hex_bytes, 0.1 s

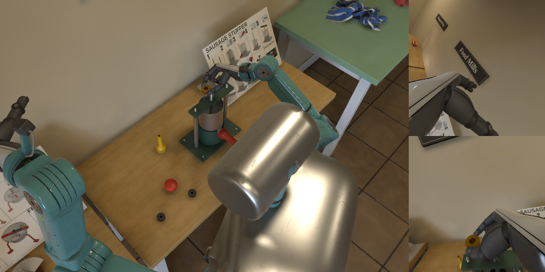R 10 932 853, -70 60 -38, -46 2 89, 16, tips 14 24 124, 15 65 125, 6 45 62. L -374 487 386, -28 11 95, 95 -14 30, 96, tips 15 12 123, 21 -106 124, 4 -106 125. Base. Camera 2048, 0 82 57, 100 0 0

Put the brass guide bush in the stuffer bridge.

7D285077C7BC80F811FD4800800800800800800800800800800800800800800800000800800800800800800800800800800800800
